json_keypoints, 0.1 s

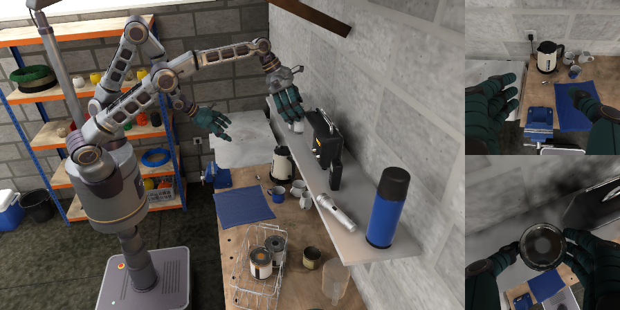R 1036 -117 1562, 47 -20 -86, -40 -92 -1, 100, tips 0 -65 232, 37 61 234, 0 64 235, -37 62 235. L 695 253 1279, 72 4 -69, 4 -100 -1, 126, tips 0 78 232, 37 -75 234, 0 -76 234, -37 -76 234. Camera 623 -1464 2273, 5 82 -56, 99 -11 -7
{"right": {"points": [979.2, -92.6, 1665.3, 1060.0, -61.9, 1562.6, 1011.6, -172.1, 1562.0], "thumb": [0.0, -65.0, 231.9], "index": [36.8, 61.0, 234.3], "middle": [0.0, 63.7, 234.8], "ring": [-36.8, 62.2, 234.8]}, "left": {"points": [608.5, 248.4, 1361.8, 698.0, 180.3, 1277.9, 692.0, 325.8, 1279.7], "thumb": [0.0, 78.4, 231.8], "index": [36.8, -75.4, 234.4], "middle": [0.0, -75.6, 234.4], "ring": [-36.8, -75.9, 234.3]}}

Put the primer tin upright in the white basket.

{"right": {"points": [980.3, -93.2, 1664.9, 1058.3, -68.9, 1562.2, 1015.5, -166.3, 1561.7], "thumb": [0.0, -63.8, 231.9], "index": [36.9, 56.1, 234.3], "middle": [0.0, 63.4, 234.7], "ring": [-36.9, 56.9, 234.8]}, "left": {"points": [608.7, 248.6, 1361.8, 698.3, 180.2, 1277.8, 692.2, 326.2, 1279.6], "thumb": [0.0, 79.5, 231.6], "index": [36.9, -75.7, 234.4], "middle": [0.0, -75.9, 234.7], "ring": [-36.9, -76.2, 234.3]}}
